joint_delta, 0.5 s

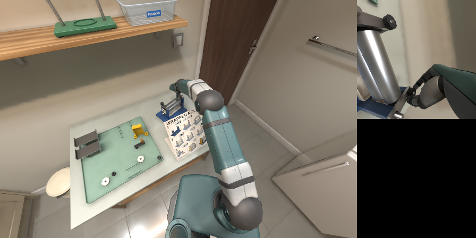R joints -29 57 65 10 -47, 748 358 160, 49 -24 -84, 43 90 0, 10, tips 15 29 125, 15 65 126, 6 44 74. Torso joints 660. Base. Camera 12 189 803, 59 13 -80, 21 -98 0

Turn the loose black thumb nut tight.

R506520441580603490t503533485i505469485m500500495 B500500500
